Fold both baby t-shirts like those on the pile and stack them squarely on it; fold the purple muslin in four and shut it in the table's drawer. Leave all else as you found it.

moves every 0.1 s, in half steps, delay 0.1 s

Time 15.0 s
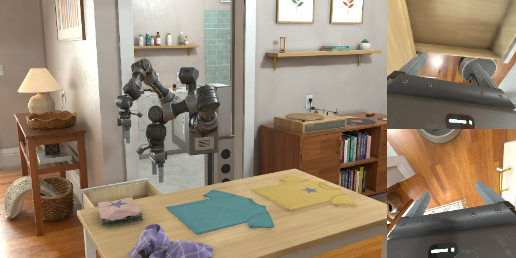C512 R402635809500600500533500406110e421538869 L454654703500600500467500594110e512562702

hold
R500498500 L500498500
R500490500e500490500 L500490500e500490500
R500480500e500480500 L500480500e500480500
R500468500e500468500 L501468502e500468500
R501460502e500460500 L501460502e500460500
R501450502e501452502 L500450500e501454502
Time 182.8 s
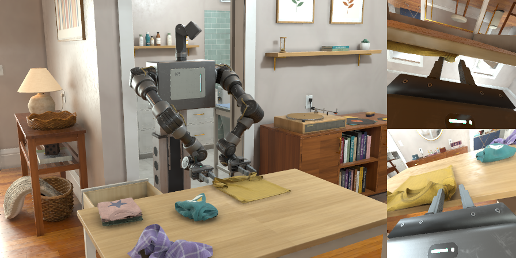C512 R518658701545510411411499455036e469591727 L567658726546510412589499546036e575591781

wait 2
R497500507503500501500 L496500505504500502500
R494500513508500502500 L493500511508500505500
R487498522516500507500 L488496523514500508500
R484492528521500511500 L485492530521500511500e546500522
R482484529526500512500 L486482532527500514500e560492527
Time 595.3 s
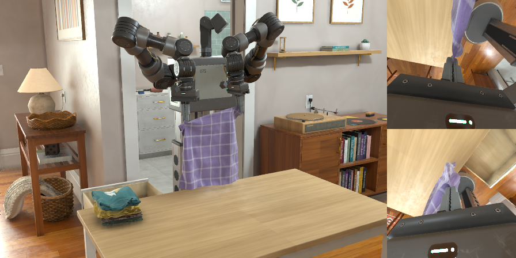C512 R489582672500600500403500526002e430491674 L551578704515598508454500589002e587484733

hold
hold
hold
hold
hold
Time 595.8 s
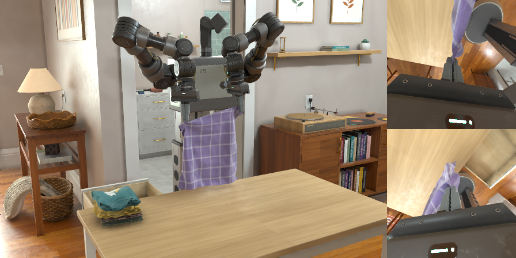C512 R489582672500600500403500525002e431490674 L551578704515599508454500589002e587484733

R500500500
hold
hold
hold
hold
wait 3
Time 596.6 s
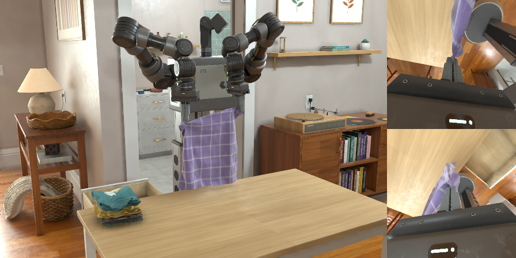C512 R489582672500600500403500525002e431491674 L551578704515599508454500589002e587484733

hold
R500504500 L501502502
R499512498 L500510500498500501500
R501522497e505508492 L502520499496502500500
R501532495e509514488 L504530495491500501500
R504538491500502500500e508528479 L507536491491500501500
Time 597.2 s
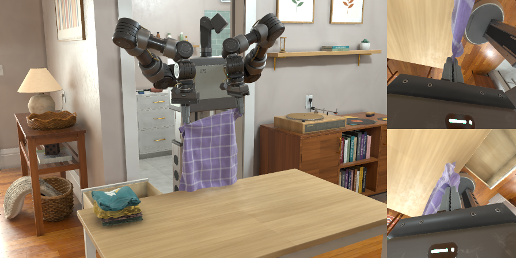C512 R489585672500600500403500525002e431492673 L551580703515599506455502589002e587486732

R505542485e507542473 L507540489488500500500
R508542479e511542472 L511540479488500500500
R513538471 L516538472488502500500
R516536467 L519534465488502500500
R518536464 L520536467488500500500
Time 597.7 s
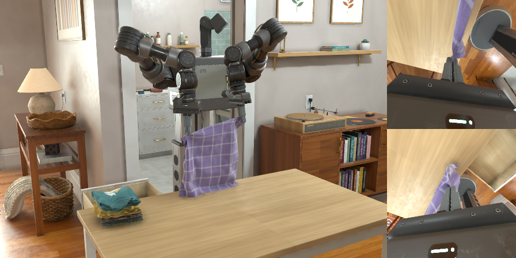C512 R491594667500600500403500526002e434500667 L553590699515599497455510589002e589491729

R516536465 L520536467490500499500
R516534467 L518536468490500499500
R516536467 L517534466490500499500
R515536466 L518534468492502498500
R515536466 L518534468492502498500e498520489
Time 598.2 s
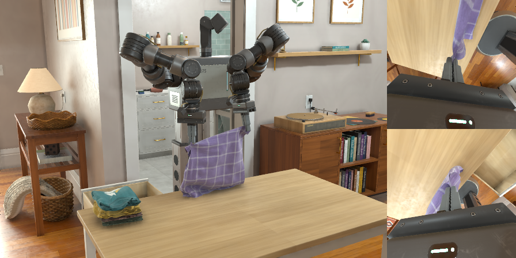C512 R495603659500600500403500526002e440506663 L557599691516598489455517588002e591497726

R517534466e518538483 L518536468490500499500
R516534467e516540484 L518534468490500499500
R515536466 L518534468490500499500
R515534466 L517534466492502498500
R515534466 L518534468492502498500
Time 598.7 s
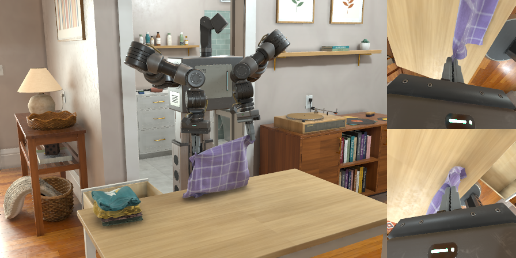C512 R499612651500600500403500526002e445514659 L561607683516597482456523587002e592503723

R516534467 L518534468492502498500
R517534466 L520534467490500499500
R515536466 L517534466490500499500e510538489
R515536466 L519534465490500499500e519548489
R515536466 L518534468490502499500e521556488
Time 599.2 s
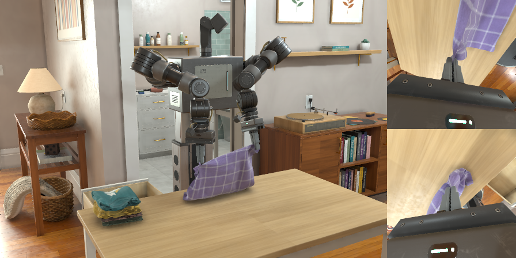C512 R503620643500600500403500526002e451520657 L565616675517595476457530585002e593511720

R516534465 L520534467489502497500e523554491
R516532465 L520534467491500496500e514550492
R517532466 L520532467492500498500
R515534466 L518532468492500498500e511540496
R515536466 L518532468490502499500e514544496
